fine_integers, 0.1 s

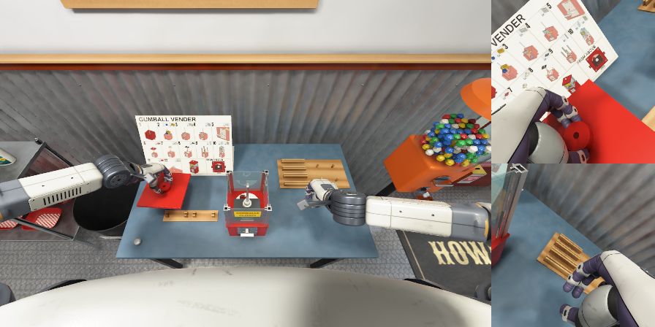R 399 -230 222, 0 1 -100, 100 0 0, 15, tips 15 32 124, 23 62 126, 6 62 126, -10 40 66, -21 39 60. L 471 309 194, -17 -9 -98, -95 29 14, 33, tips 14 -22 124, 24 -69 126, 6 -70 125, -10 -43 56, -22 -42 51. Base. Head 0 56. Camera 120 0 864, 56 0 -83, 0 -100 0
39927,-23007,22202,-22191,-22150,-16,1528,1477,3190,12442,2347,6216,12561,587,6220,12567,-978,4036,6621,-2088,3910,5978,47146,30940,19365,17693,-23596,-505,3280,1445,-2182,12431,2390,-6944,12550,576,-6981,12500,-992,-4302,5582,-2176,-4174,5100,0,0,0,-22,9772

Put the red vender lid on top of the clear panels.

39926,-23008,22202,-22194,-22148,-10,1486,1475,3175,12445,2346,6222,12560,634,6169,12518,-980,4036,6590,-2060,3913,5995,45253,27160,23981,17400,-23342,-1074,1793,1644,-3873,12031,2236,-5873,12266,578,-6315,12306,-1004,-4335,5562,-2138,-4173,5096,1,-23,1,-35,9771
